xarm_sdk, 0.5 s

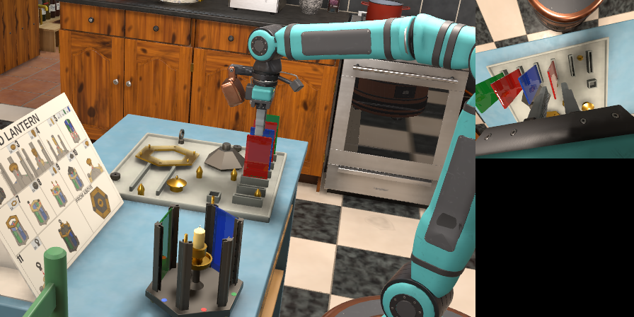R 397 -348 169, 0 0 -100, 35 94 0, 27. Camera 789 1118 731, -21 -89 -39, -98 19 8
arm.set_servo_cartesian([396.8, -348.2, 169.0, 179.9, -0.1, 159.4])
arm.set_gripper_position(205)

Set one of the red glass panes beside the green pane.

arm.set_servo_cartesian([396.8, -346.5, 145.2, 179.9, -0.1, 159.4])
